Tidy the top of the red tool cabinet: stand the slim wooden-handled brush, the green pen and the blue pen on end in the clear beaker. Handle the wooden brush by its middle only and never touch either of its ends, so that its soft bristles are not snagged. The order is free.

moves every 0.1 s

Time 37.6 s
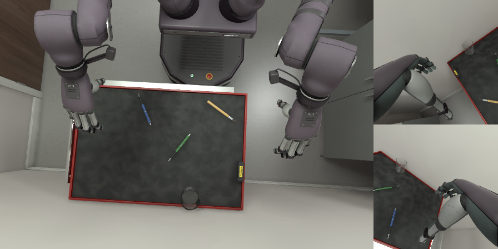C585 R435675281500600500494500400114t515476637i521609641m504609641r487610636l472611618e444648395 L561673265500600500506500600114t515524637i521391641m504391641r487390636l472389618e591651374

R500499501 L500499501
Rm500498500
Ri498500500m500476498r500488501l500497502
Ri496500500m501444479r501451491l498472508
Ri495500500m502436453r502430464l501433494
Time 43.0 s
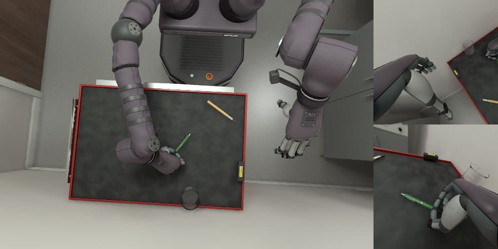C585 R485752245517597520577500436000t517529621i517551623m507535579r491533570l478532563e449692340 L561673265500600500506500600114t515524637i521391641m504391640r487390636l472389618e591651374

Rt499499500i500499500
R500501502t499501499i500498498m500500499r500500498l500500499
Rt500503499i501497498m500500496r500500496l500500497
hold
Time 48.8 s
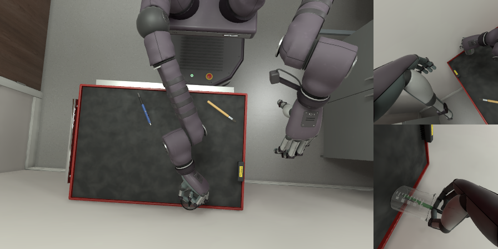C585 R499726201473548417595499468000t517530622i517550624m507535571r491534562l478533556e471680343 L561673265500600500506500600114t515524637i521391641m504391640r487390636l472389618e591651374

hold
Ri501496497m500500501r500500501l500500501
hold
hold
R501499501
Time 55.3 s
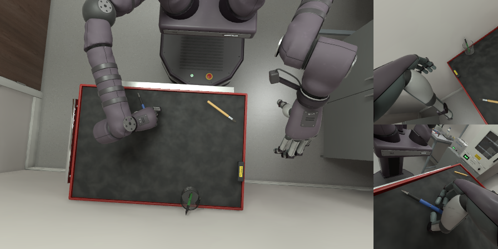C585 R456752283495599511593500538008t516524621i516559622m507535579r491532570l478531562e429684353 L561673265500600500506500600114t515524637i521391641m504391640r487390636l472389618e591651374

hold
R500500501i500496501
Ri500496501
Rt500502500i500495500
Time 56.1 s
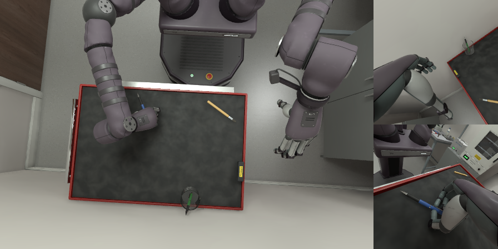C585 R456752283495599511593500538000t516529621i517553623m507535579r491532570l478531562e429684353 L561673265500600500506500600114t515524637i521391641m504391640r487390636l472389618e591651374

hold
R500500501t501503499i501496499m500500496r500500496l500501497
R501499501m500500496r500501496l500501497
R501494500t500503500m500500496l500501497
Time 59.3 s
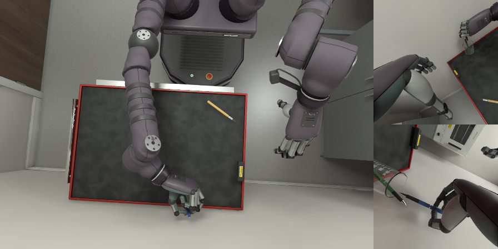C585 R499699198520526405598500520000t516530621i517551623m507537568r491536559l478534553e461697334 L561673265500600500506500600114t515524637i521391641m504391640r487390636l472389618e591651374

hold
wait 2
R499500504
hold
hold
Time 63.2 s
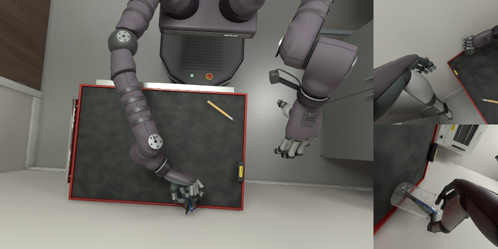C585 R499725202519531407598496519010t516523622i516561622m507536575r491533566l478532559e443703337 L561673265500600500506500600114t515524637i521391641m504391641r487390636l472389618e591651374

Rm500499505r500499504
Rr500499503l500500502
Rm500500502l500500501
hold
Li498500500m500514500r500506501l500501500
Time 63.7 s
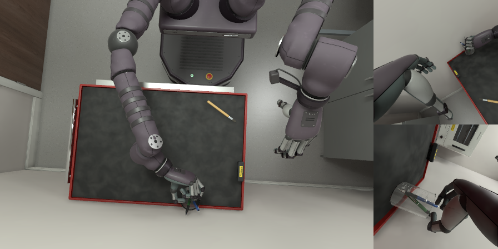C585 R499725202519531407598496519009t516524621i516561622m507535580r491532570l478532562e443703337 L561673265500600500506500600114t515524637i521391641m504391641r487390636l472389618e591651374

Li496500500m500548486r500533497l499519507
Li495500500m501565461r502569470l500557501
Li496500500m502550447r504565442l504575469
Lm502522464r502533446l507551441
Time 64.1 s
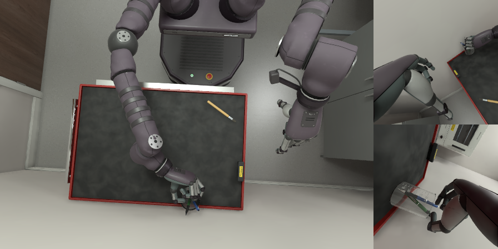C585 R499725202519531407598496519009t516524621i516561622m507535580r491532570l478532562e443703337 L561673265500600500506500600083t515525637i515391641m505462592r490466589l474465601e591651374

Lm501505485r502507470l504515452
Lm501501492r501500489l502499480
Ll501500494
R499497503 L499501502500501501500t500492502i500510500r500500498l501500496
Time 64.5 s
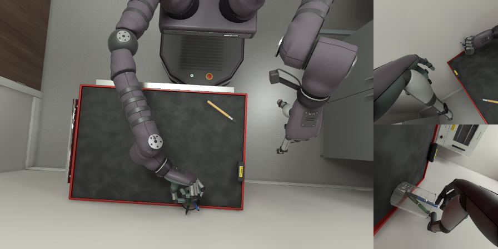C585 R499725202519531407598496519009t516524621i516561622m507535580r491532570l478532562e443703337 L561673265500600500506500600082t515524637i515391641m507465581r492468571l478469565e591651374

R498494507 L498505503500503502500t500489502i500512500
R496489514 L495513506501506504500t500485502i500512500
R492481524 L490524509502509505500t500489501i500512500
R487473533 L485535513502511506500i500512500
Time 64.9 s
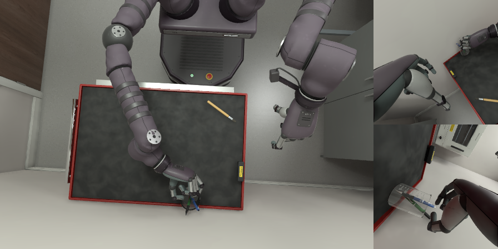C585 R497721206519531407598496519009t516524621i516561622m507535580r491532570l478532562e439700340 L559678266496600502512499599055t515507643i515409641m507465580r491468570l478469563e592651376

R480466542 L481546516503512507500i500512500
R475461547 L478552518503513507500t500495498i500512500
R472459550 L476557519503513508500t500491499i500512500
R469459549 L476558519502512508500t500489500i500512500
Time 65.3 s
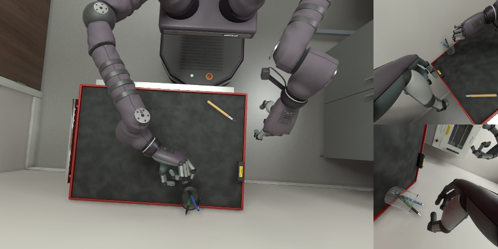C585 R489709220519531407598496518009t516524621i516561622m507535580r491532570l478532562e428688352 L552694272489599506526497596039t515500640i515425641m507465580r491468570l478469563e595650380

R468459549 L477559519502512508500t500489500i500512500
R467460547 L477559519502512508500t500491500i500512500
R469463543 L477559518503512507500t500493500i500505500
R473468536 L477560518503512507500t500493500i500504500
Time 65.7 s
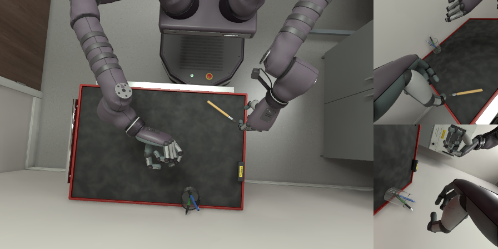C585 R479697235519531407598496518009t516524621i516561622m507535580r491532570l478532562e419678367 L544713277482598510539497592022t515488640i515437641m507465580r491468570l478469563e597650382

R480476527 L478560517503513507500t500492500
R486484518 L480559516502513508500t500492500
R493491511 L483555514502512508500t500498500i500504499m500500499l500500499
R497495505 L486547512502512508500t500490498i501512496m500500497r500500497l500499498
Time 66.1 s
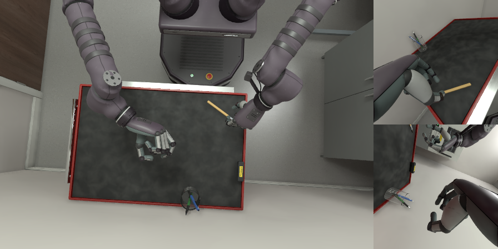C585 R475693240519531407598496519009t516524621i516561622m507535580r491532570l478532562e417675374 L537731282476596516552499585012t515481640i515442640m507465580r491468570l478469562e599653377

L491536508503511507500t500498500i500501500m499500500r499500500l499500500e514517478
L495524505502509505500t501491498i501505498m500500499r500500499l500500499e513516481
Lt500501501i500493502m500500502r500500501l500500501
Lm500500501
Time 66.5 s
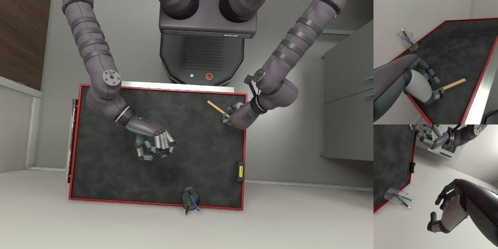C585 R474692240519531407598496519009t516524621i516561622m507535580r491532570l478532562e417675374 L535739284473594520560500580006t516475639i516443640m507465579r491468569l478468562e603657371

L500501502500501501500r500500501
Li499499500
hold
hold
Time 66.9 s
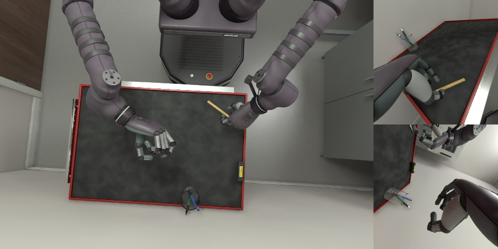C585 R474692240519531407598496519009t516524621i516561622m507535580r491532570l478532562e417675374 L535740284473594520560500580009t515477640i515440640m507465580r491468570l478468563e603658371

L500504501
L500510500
L500518500
L500521500
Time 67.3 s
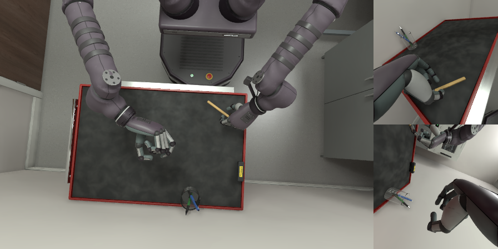C585 R474692240519531407598496519009t516524621i516561622m507535580r491532570l478532562e417675374 L535743284473594520560500580009t515477640i515440640m507465580r491468570l478468563e604658370

L501519501
L501515501
hold
hold
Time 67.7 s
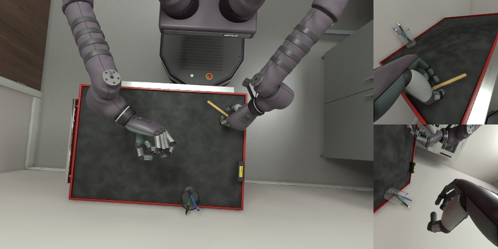C585 R474692240519531407598496519009t516524621i516561622m507535580r491532570l478532562e417675374 L535747284473594520560500580010t516477640i515440640m507465580r491468570l478468563e604660368

hold
L500502502t499500500
hold
L500502502t498499500
Lt498495500i500505500
Lt499495500
L500501501t499495500i500505500
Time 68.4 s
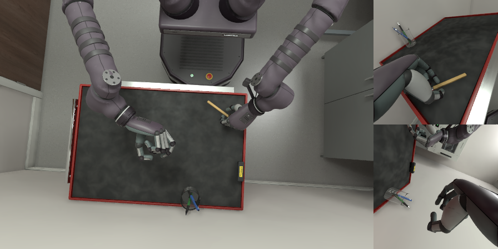C585 R474692240519531407598496519009t516524621i516561622m507535580r491532570l478532562e417675374 L535747284473594521560500580006t516476640i515444641m507465580r491468570l478468563e604660368

Lt499494500i500505500
L499501501500500501500i500505500
Lt499494500i500505500
Lt499493499i500505500
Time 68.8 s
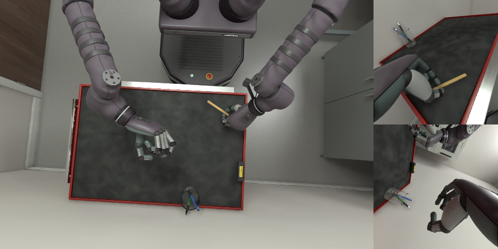C585 R474692240519531407598496519009t516524621i516561622m507535580r491532570l478532562e417675374 L535747284472594521560500580000t516472640i515449641m507465580r491468570l478468563e604660368

Lt499493499i500506500
Lt499495498i500504498m500500499r500500499l500500499
Lt500494498i501504497m500500497r500499497l500500497
Lm500500496r500500496
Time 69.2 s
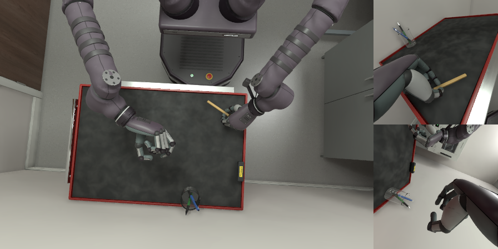C585 R474692240519531407598496519009t516524621i516561622m507535580r491532570l478532562e417675374 L535747284472594521560500580000t516471640i515450640m507465578r491467568l478468561e604660368

Lm500500496r500500496l500499497
Lt499495499m500500496r500499497
L500500501
L500496500m500500498r500499499l500500498
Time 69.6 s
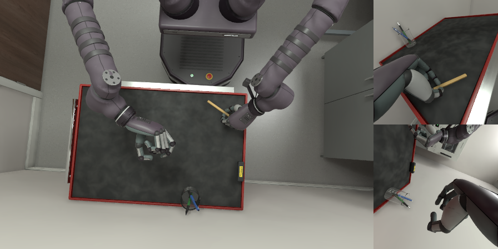C585 R474692240519531407598496519009t516524621i516561622m507535580r491532570l478532562e417675374 L535747284472594521560500580000t516471640i515450640m507464573r491466564l478467558e604660368

L499490499
L496480493499500499500
L493471487496502498500
L488466478491505496500
